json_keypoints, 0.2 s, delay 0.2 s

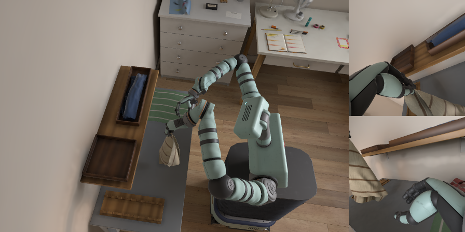R 517 -158 956, -8 84 -54, 99 13 6, 30, tips 13 18 105, 17 61 105, 3 60 105. L 569 65 1141, 21 -1 -98, -89 -41 -19, 0, tips 13 -37 105, 20 -40 105, 3 -39 106. Base. Camera 522 623 2111, 3 -55 -83, -99 -11 4
{"right": {"points": [527.0, -257.9, 1021.4, 492.3, -160.9, 955.0, 541.6, -154.2, 957.7], "thumb": [12.8, 17.9, 104.5], "index": [17.2, 60.5, 105.0], "middle": [3.3, 60.0, 105.0]}, "left": {"points": [543.7, 65.6, 1258.8, 559.9, 60.6, 1139.6, 577.7, 68.9, 1143.4], "thumb": [12.7, -37.1, 104.7], "index": [19.8, -40.2, 104.9], "middle": [2.8, -38.6, 105.7]}, "base": [0.0, 0.0, 0.000]}

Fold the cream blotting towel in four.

{"right": {"points": [540.2, -248.0, 1020.9, 500.5, -151.7, 956.3, 549.8, -142.9, 958.6], "thumb": [12.7, 17.7, 104.7], "index": [17.2, 60.6, 104.9], "middle": [3.4, 59.9, 105.3]}, "left": {"points": [535.9, 69.4, 1259.0, 548.8, 63.6, 1139.5, 568.2, 66.9, 1143.1], "thumb": [15.0, -54.5, 96.8], "index": [15.9, -28.4, 99.3], "middle": [3.8, -32.9, 101.5]}, "base": [0.1, -0.1, 0.000]}
